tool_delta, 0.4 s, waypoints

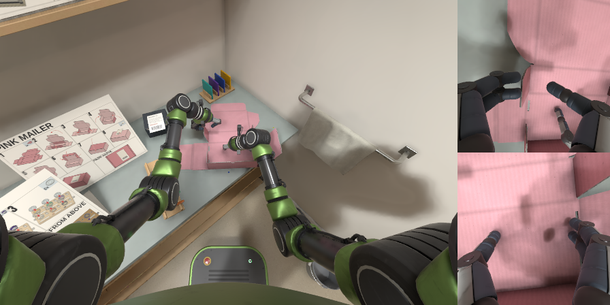R 45 780 517, 3 91 42, 100 -4 1, 112, tips 0 -65 146, 12 64 146, -12 65 146. L -105 732 609, 8 96 27, 99 -9 5, 36, tips 0 28 129, 12 -26 131, -12 -25 124. Base. Head 0 58. Camera 801, 0 85 53, 100 0 0

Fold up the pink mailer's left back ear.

R493499514495498498505t500494499i500500500m500499500 L491553529499499499497t500500500i500500500m500506506 B500500499
